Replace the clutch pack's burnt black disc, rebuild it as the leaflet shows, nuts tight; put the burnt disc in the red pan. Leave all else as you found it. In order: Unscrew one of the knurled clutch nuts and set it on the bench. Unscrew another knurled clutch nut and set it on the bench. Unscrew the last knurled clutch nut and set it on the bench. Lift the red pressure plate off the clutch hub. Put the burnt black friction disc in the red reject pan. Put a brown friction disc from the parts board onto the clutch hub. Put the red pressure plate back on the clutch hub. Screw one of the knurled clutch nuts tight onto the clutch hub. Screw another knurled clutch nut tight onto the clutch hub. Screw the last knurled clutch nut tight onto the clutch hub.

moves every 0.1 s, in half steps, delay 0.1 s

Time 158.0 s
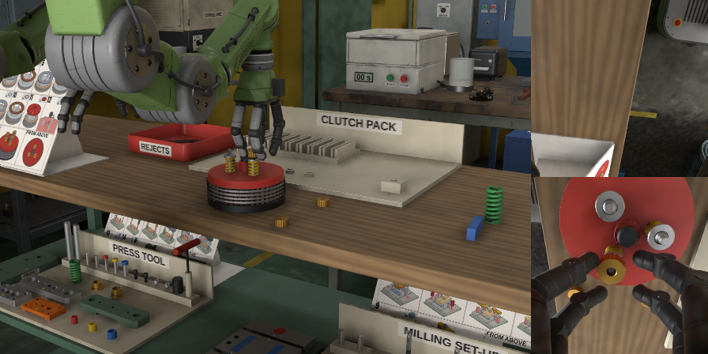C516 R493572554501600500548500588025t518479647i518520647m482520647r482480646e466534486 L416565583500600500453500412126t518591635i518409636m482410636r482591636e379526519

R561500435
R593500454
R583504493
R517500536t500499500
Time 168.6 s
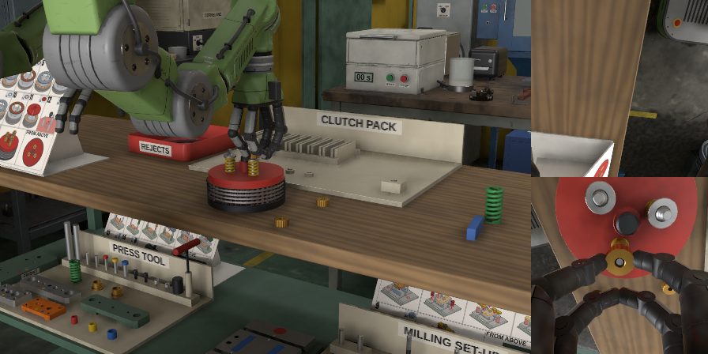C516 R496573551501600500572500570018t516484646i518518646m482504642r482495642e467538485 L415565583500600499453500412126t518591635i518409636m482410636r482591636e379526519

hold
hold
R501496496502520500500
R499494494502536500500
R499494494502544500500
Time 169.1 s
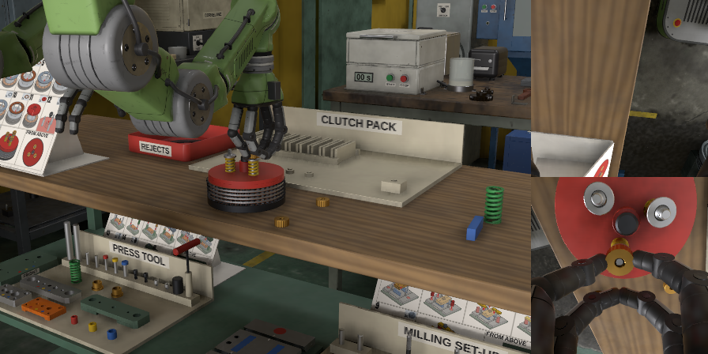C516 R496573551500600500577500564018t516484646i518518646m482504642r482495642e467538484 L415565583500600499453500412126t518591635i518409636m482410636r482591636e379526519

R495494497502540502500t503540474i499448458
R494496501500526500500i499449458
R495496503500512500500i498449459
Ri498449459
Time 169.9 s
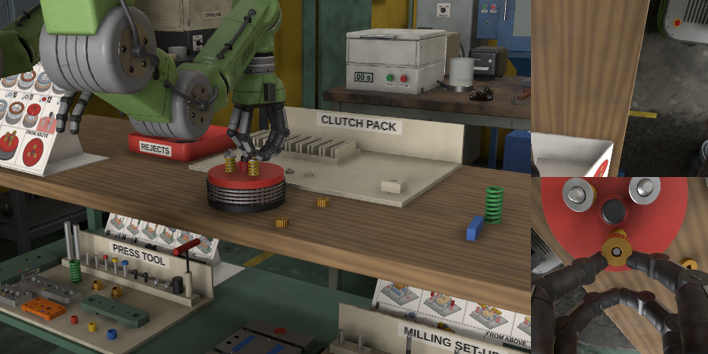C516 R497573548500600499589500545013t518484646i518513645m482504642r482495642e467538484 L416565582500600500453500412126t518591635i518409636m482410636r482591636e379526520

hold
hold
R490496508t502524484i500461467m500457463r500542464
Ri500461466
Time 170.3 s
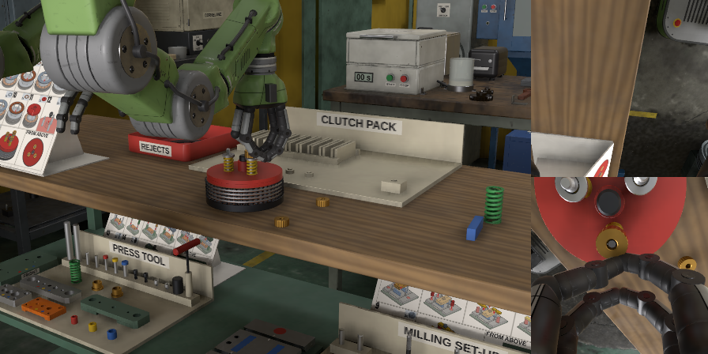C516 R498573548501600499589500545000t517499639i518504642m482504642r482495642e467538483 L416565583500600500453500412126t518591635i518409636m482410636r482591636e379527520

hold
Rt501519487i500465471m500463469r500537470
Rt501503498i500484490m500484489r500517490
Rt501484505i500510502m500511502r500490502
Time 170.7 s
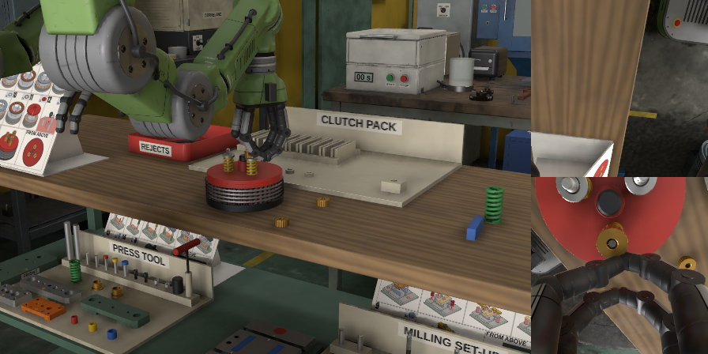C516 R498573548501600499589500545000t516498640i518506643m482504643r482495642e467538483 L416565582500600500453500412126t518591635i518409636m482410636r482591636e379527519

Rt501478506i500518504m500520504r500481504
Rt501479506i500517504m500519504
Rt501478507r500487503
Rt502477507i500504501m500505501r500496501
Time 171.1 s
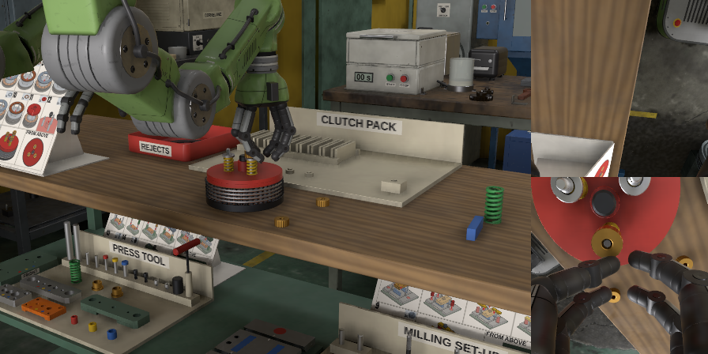C516 R499573549501600500590499544013t516492641i518521647m482521646r482479646e467538484 L416565583500600500453500412126t518591635i518409636m482410636r482591636e379527519

Rt502475507
Rt503473508
Rt503471508m500499500r500501500
R476502509502478502500t503470508i500499500
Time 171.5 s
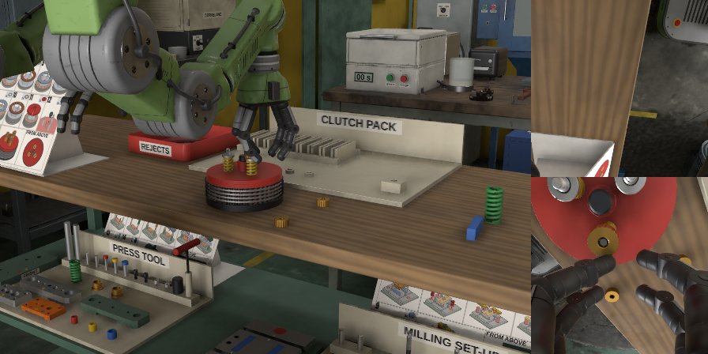C516 R499572549501600500590499544022t518485644i518523647m482523647r482477646e467538484 L416565583500600500453500412126t518591635i518409636m482410636r482591636e379527519

R475502523502448502500t504472506
R480502528500428502500m500499500
R489502522500422500500m500499500r500501500
R501500513500422500500t498512498
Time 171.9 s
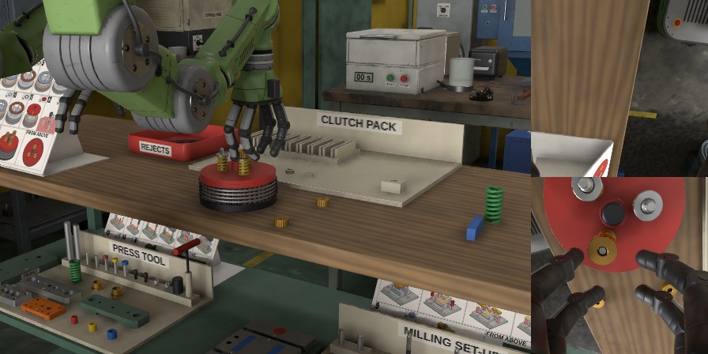C516 R496572554500600501563500578048t521458650i518522647m482522647r482478646e467536487 L415565583500600500453500412126t518591635i518409636m482410636r482591636e379527519

R505498507500424500500t497519497
R505498503500444500500t497518497
R502498498500472500500
Rt500506498
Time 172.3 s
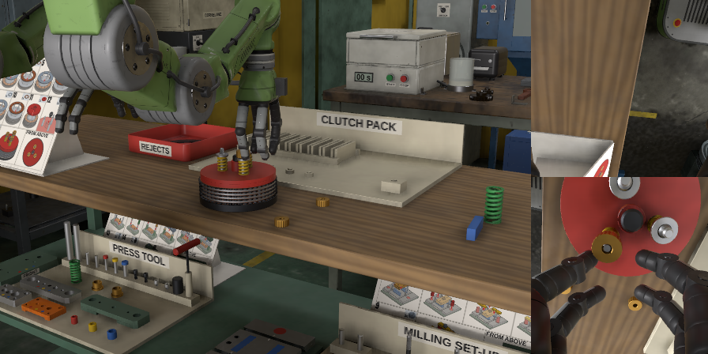C516 R497572555499600500528500596030t518476647i518522647m482522647r482478646e468534488 L415565583500600500453500412126t518591635i518409636m482410636r482591636e379526519

Rt500505498
hold
R489500496
R477504491t500504499
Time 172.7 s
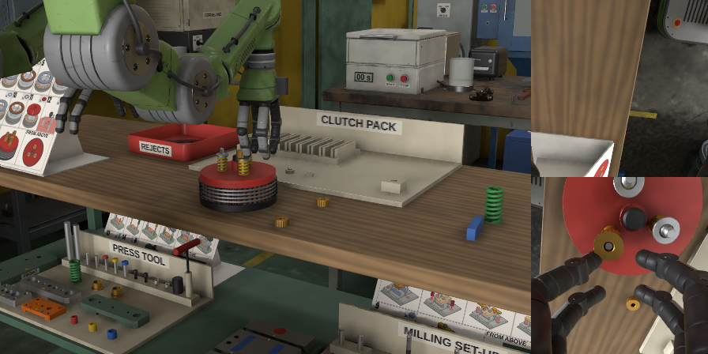C516 R496572555500600500527500596028t518478646i518522647m482522647r482478646e468534487 L415565583500600500453500412126t518591635i518409636m482410636r482591636e379526519

R473504490e488500487 Le502502502
hold
hold
Rt501501500
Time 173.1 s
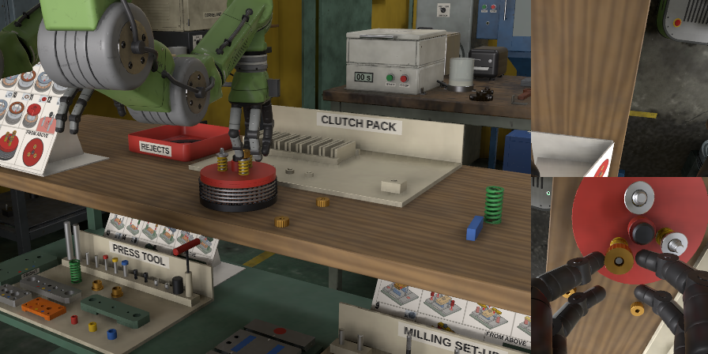C516 R493573554500600500528500596026t518481646i518522647m482522647r482478646e466534485 L415565583500600500453500412126t518591635i518409636m482410636r482591636e379527519

Rt501500500
hold
hold
Rt500500501
R500500498
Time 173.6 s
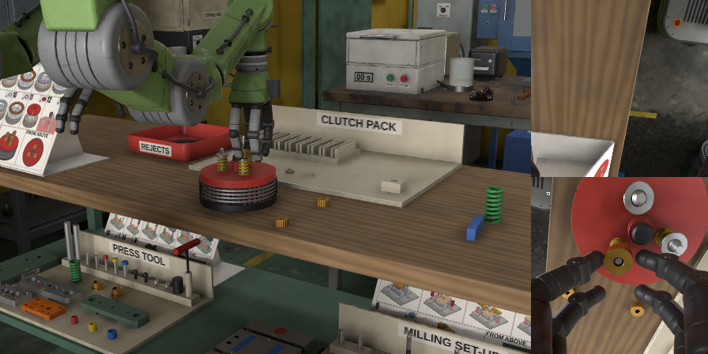C516 R493573554499600500528500596027t519480647i518522647m482522647r482478646e466534485 L415565583500600500453500412126t518591635i518409636m482410636r482591636e379527519

Rt500499500
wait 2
R499496496t499504500i500495499m500497500r500503500
Rt499510500i500490499m500491500r500508500
Rt500504499i500493498m500494499r500506499
Rt500516492i500474488m500476489r500524489
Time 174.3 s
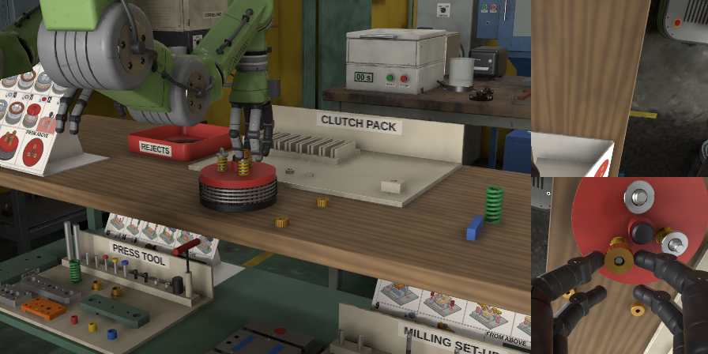C516 R493573554499600500528500596022t518482647i518519647m482518647r482482646e466534485 L415565583500600500453500412126t518591635i518409636m482410636r482591636e379527519

Rt500530481i500456470m500460472r500540473
R498498498500502500500t500538474i500447457m500455462r500545463
R499496496502512500500i500448459m500463470r500536470
R499496496502522500500t500539474i500447458m500462470r500537470
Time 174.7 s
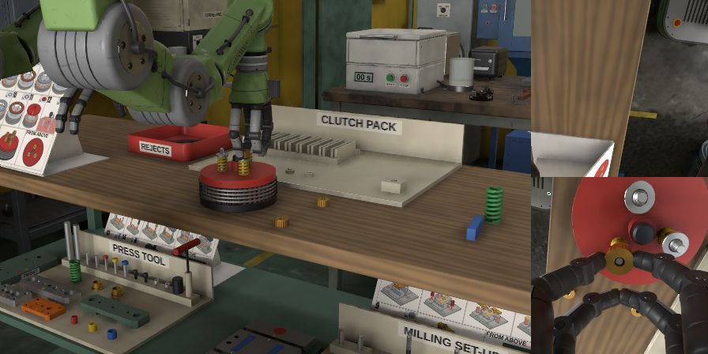C516 R493573553499600500529500596018t518484645i518518645m482505640r482496640e466535485 L415565583500600499453500412126t518591635i518409636m482410636r482591636e379527519

R497494493500528500500
R497494493500530500500
R499496494500532500500
R497496493500530500500
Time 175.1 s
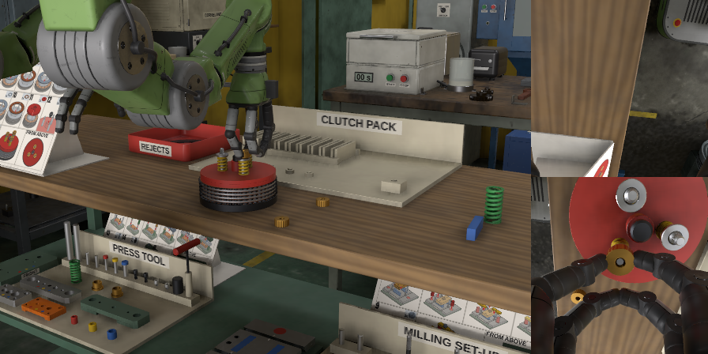C516 R493573553500600500546500589018t516484645i518518646m482504641r482495640e466536484 L415565583500600499453500412126t518591635i518409636m482410636r482591636e379527519

R495496497500520500500
hold
hold
R492494500500518502500
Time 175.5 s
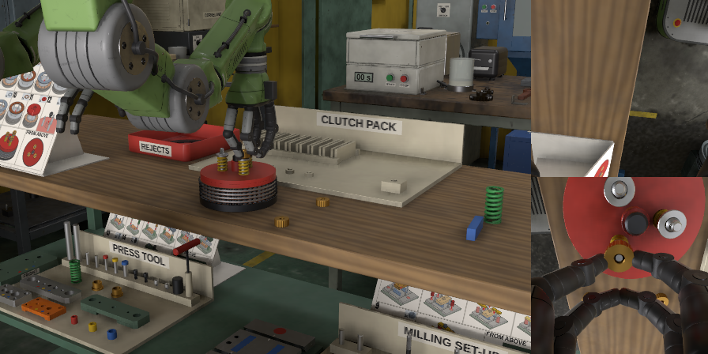C516 R493573552500600500556500583017t516484645i518517646m482504641r482495640e466536484 L416565583500600500453500412126t518591635i518409636m482410636r482591636e379527519

R488494499500534502500e498490500 Le502502502
R486494499500542500500
R485494501502538500500
R489494502502526500500t504538475i499447458m500463469
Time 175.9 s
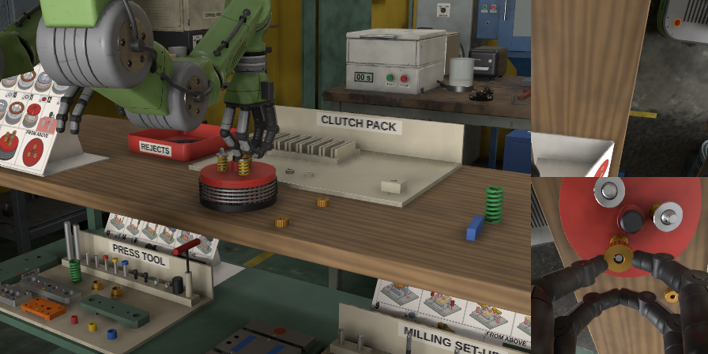C516 R492573551500600500572500569017t516484645i518517646m482504641r482495640e465536484 L416565583500600500453500412126t518591635i518409636m482410636r482591636e379527519

Ri498447458
Ri498447458
Ri498447457
Ri498447457
Ri498447457
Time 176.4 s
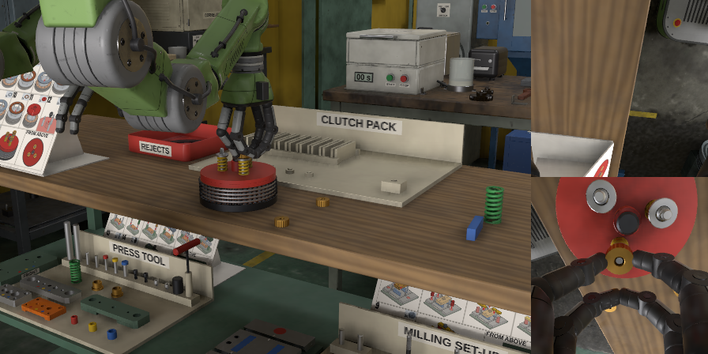C516 R492573551500600500577500564018t517484645i518517646m482504641r482495640e465536484 L416565583500600500453500412126t518591635i518409636m482410636r482591636e379527519

R498498500500500500500i498447457
Ri498447457
Ri498447457
R496498499i498447457
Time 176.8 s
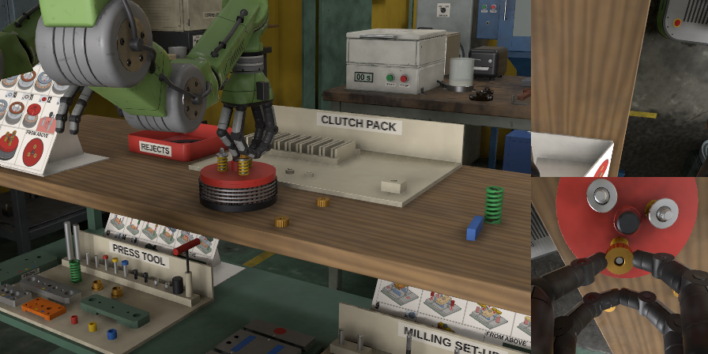C516 R492573551500600500576500565018t518484645i518517646m482504641r482495640e465536484 L415565583500600500453500412126t518591635i518409636m482410636r482591636e379527520

Rt501534479i498452465m500467474r500533475
Rt501515494i499476490m500484492r500516492
Rt500499500i500500501m500501500r500499500
Ri500501500m500502500r500498500
Rt500499500i500501500m500503500r500497500
Rt500499499i500501499m500503499r500498499
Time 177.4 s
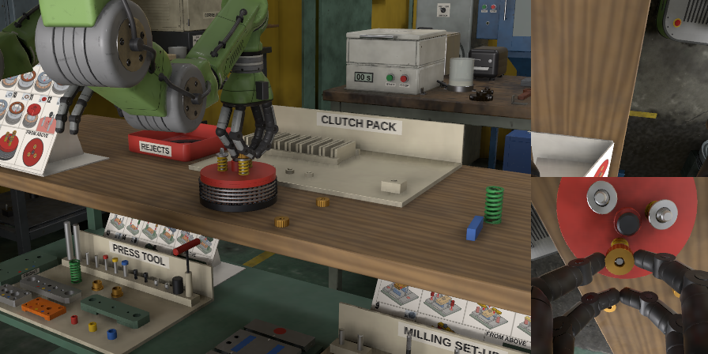C516 R491573552500600500577500564023t517481646i518520647m482507642r482492641e465536484 L415565583500600500453500412126t518591635i518409636m482410636r482591636e379527519

Rt500496500i500503500m500505501r500495501
Rt501491500i500506499m500514503r500487503
Rt501492501i500507500m500515504r500485504
Rt501496501i500504500m500514504r500487504
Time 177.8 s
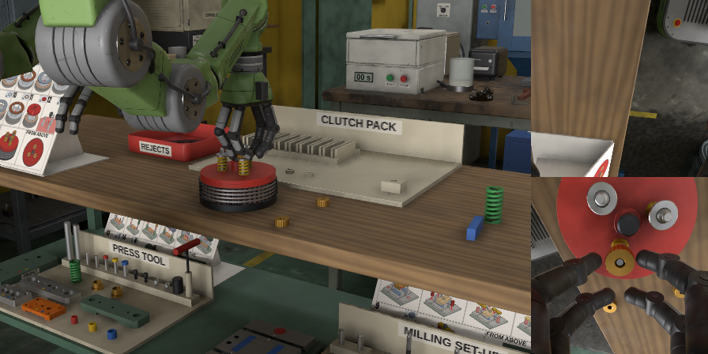C516 R491573552500600500577500564035t518474646i518525646m482518644r482482644e465536484 L415565583500600500453500412126t518591635i518409636m482410636r482591636e379527519

Rr500492503
Rr500495502
Rr500498501
hold
R500496498
R500478498500502500500
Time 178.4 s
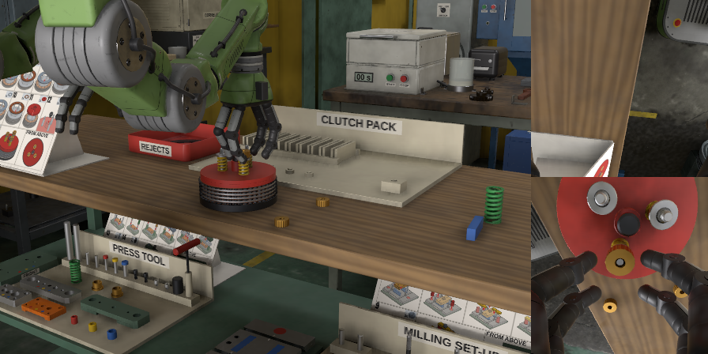C516 R491573551500600500577500564038t518473646i518527646m482526646r482474647e465536484 L415565583500600500453500412126t518591635i518409636m482410636r482591636e379527519

R498454498502500500500
R504454489500476500500
R513470476500448502500
R521488470498430502500
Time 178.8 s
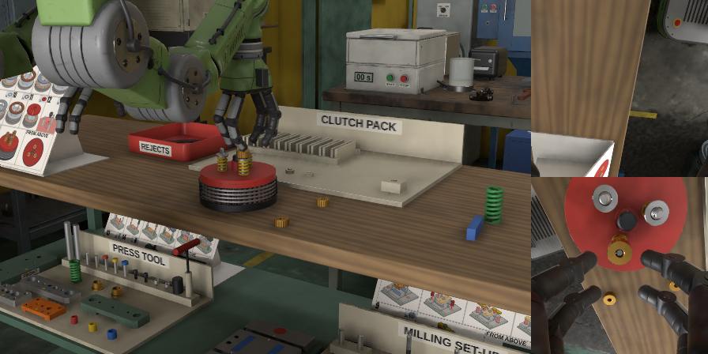C516 R492566551500600501573499568037t519473646i518527646m482526646r482474647e465532484 L415565583500600499453500412126t518591635i518409636m482410636r482591636e379527519

R523496470500426500500
R523498470500424500500
R523498470500424500500
R523498470498424500500
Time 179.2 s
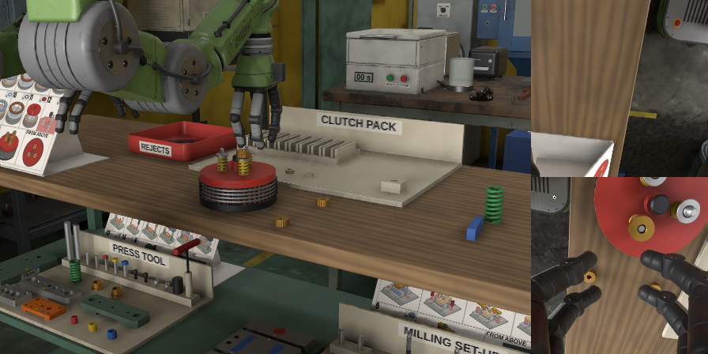C516 R497565544499600500523500597037t519473646i518527646m482526646r482474647e466528478 L415565583500600499453500412126t518591635i518409636m482410636r482591636e379527519

R521500468500426500500
R521500468500426498500
R521500468500424498500
R521498470498424500500
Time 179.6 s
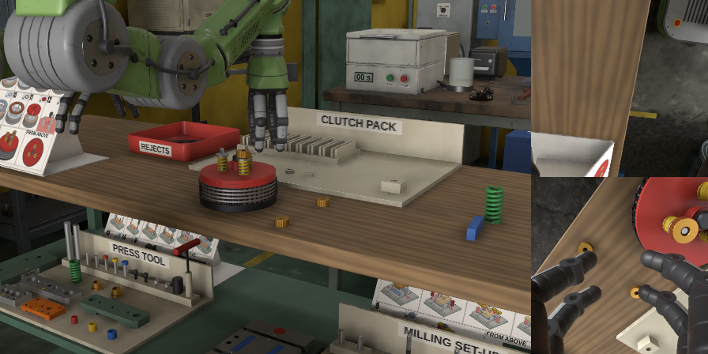C516 R501565538500600500470500595037t519473646i518527646m482526646r482474647e466525473 L415565583500600499453500412126t518591635i518409636m482410636r482591636e379527520

R521500470498424500500
R521510470500426500500
R523526470500426500500
R517554477500444500500
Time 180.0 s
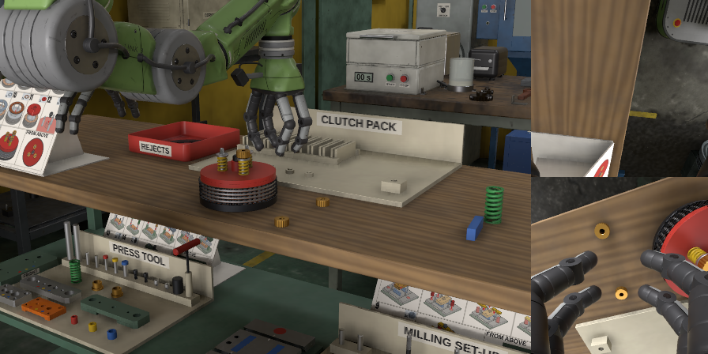C516 R506566532500600500425500567037t519473646i518527646m482526646r482474647e466524469 L415565583500600499453500412126t518591635i518409636m482410636r482591636e379527520

R509582486500466500500
R502586492500484498500
R501572496
R498542498
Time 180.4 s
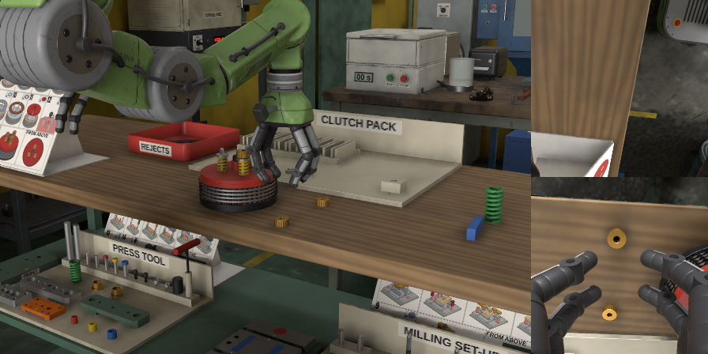C516 R508582530500600499412500548037t519473646i518527646m482526646r482474647e465532467 L416565583500600500453500412126t518591635i518409636m482410636r482591636e379527520

hold
Re500468500
R498498498500500500500
hold
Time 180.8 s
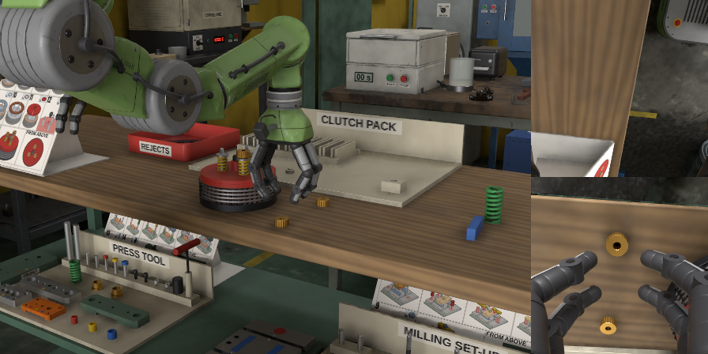C516 R508585530500600500412500548037t519473646i518527646m482526646r482474647e465533467 L415565583500600500453500412126t518591635i518409636m482410636r482591636e379527519

R500500498e504512503
R500518498e502520502
R503540496e500520500
R503548496
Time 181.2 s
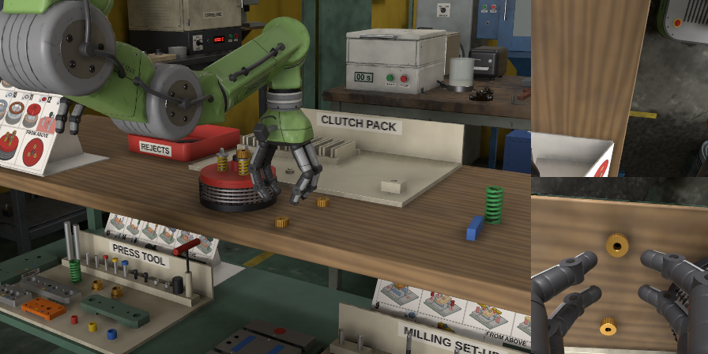C516 R508588530500600499412500548037t519473646i518527646m482526646r482474647e465536467 L416565583500600500453500412126t518591635i518409636m482410636r482591636e379527520

R500546498
R498528498
R498510498
Rr500499500
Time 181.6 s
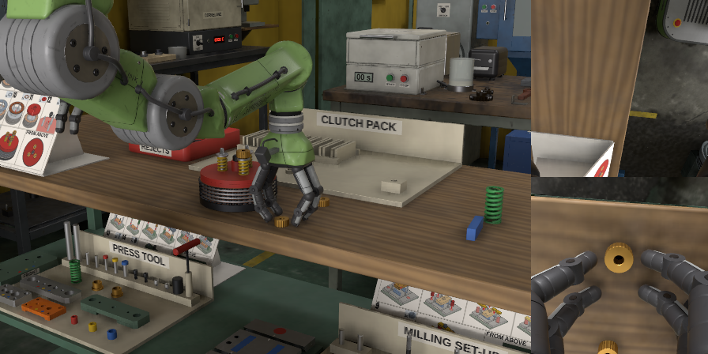C516 R509596530500600499412500548037t519473646i518527646m482526646r482474646e465538466 L416565583500600500453500412126t518591635i518409636m482410636r482591636e379527520

Rm500501500
Rt500501500i500499500m500499500r500501500
R498502498t500507500i500493500m500494500r500507500
Rt500512500i500489500m500489500r500512500
R496502497t500512500i500489500m500489500
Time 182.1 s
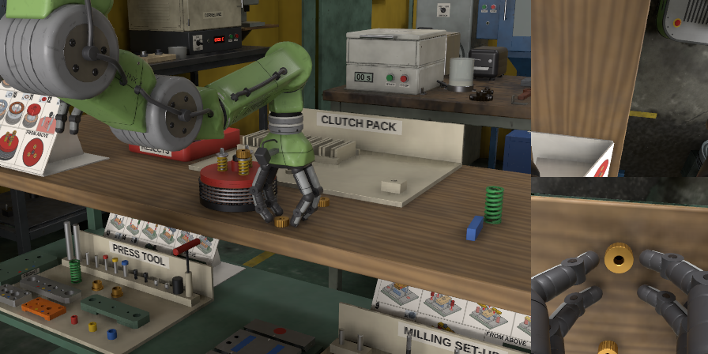C516 R508596530500600500412500548027t519479647i518522646m482521646r482479646e465538466 L415565583500600500453500412126t518591635i518409636m482410636r482591636e379527520

Rt500502500i500498500m500498500r500502500
Rt500502498i500495498m500498498r500502498
Rt500505497i500490496m500494497r500506497
Rt500508497i500488496m500491496r500509496
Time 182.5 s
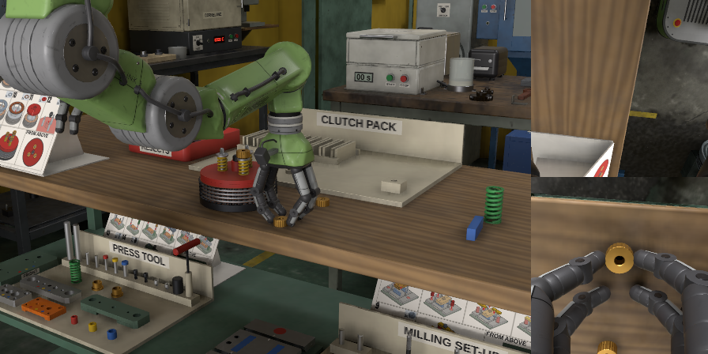C516 R508596530500600499412500548022t518481646i518519646m482515645r482485645e464538466 L415565583500600500453500412126t518591635i518409636m482410636r482591636e379527520

Ri500489496
Rt500510497i500488496m500494498r500506498
hold
Rm500498500
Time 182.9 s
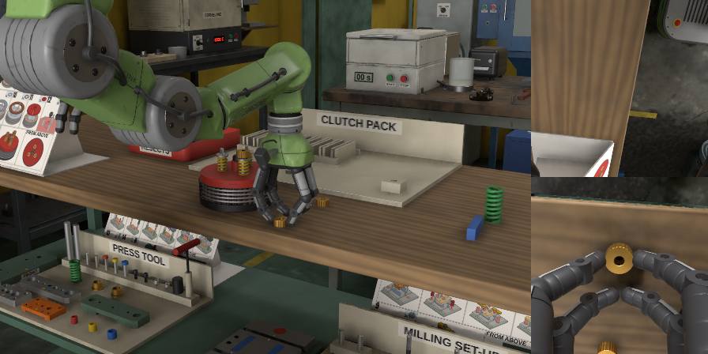C516 R508596529500600499412500548020t518482646i518519646m482507642r482493642e464538466 L415565583500600500453500412126t518591635i518409636m482410636r482591636e379527520

hold
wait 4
R498492498
R498482498
R500458500
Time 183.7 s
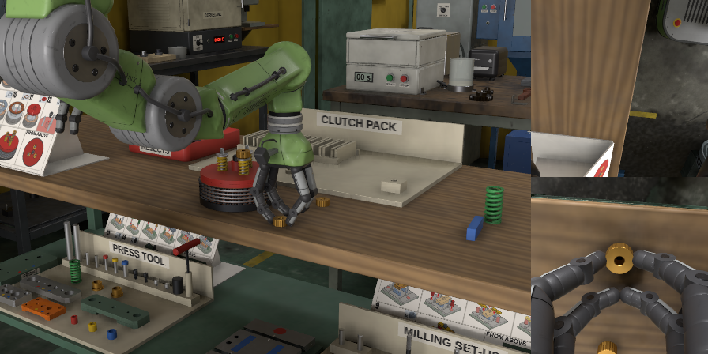C516 R508594529500600499412500548020t518482646i518519646m482507642r482493642e464538466 L416565583500600500453500412126t518591635i518409636m482410636r482591636e379527520

R500436500
R500412500
R498398498
R491394506500488500500
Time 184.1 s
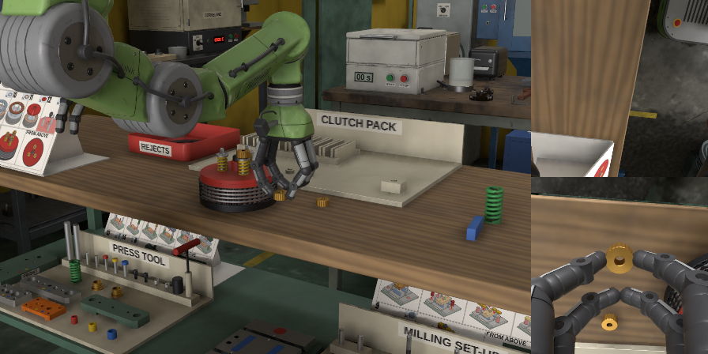C516 R508578529500600500412500548020t518482646i518519646m482507642r482493642e465531467 L415565583500600500453500412126t518591635i518409636m482410636r482591636e379527520

R480398516498472500500
R468426528498450502500
R457460538498434502500
R450486543500424500500
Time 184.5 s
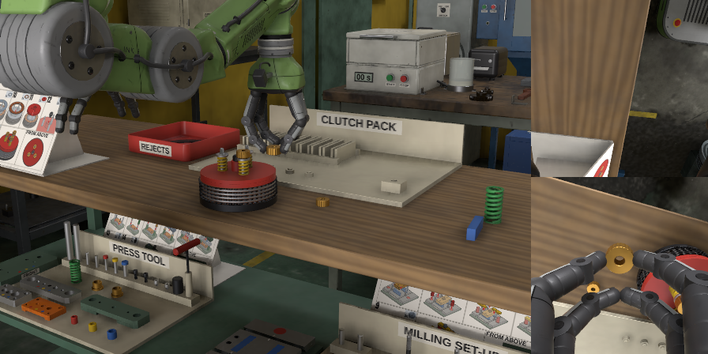C516 R502563535500600499402500518020t518482646i518519646m482507642r482493642e465521471 L415565583500600500453500412126t518591635i518409636m482410636r482591636e379527520

R450494545500422500500
R448498542500422502500
R448498542500422500500
R450498543502424500500
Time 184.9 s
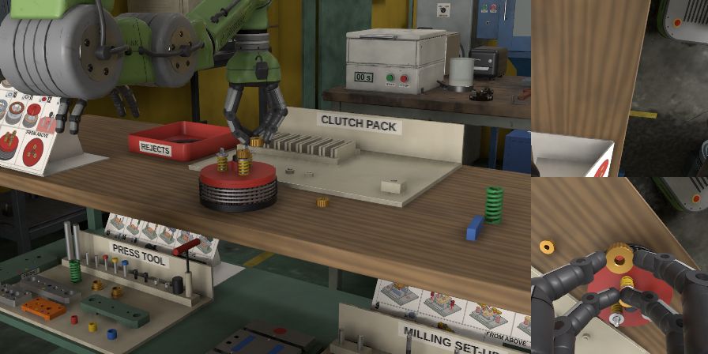C516 R492563544501600499407500463020t518482646i518519646m482507642r482493642e463518476 L415565583500600500453500412126t518591635i518409636m482410636r482591636e379527520

R450498543502424500500
R450498543502424500500
R450498543502424500500
R450498543502424500500
